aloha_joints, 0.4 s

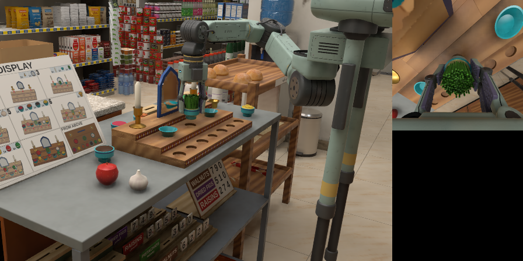R joints 51 109 -76 124 -66 91 116, 584 100 105, -1 0 -100, -64 -77 0, 53. Torso joints 610. Base. Camera -90 1286 475, 46 -83 -31, -87 -50 5
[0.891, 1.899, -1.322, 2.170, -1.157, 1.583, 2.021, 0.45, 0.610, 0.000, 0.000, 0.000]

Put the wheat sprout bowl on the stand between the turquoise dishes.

[0.891, 1.890, -1.345, 2.183, -1.178, 1.565, 2.025, 0.41, 0.610, 0.000, 0.000, 0.000]
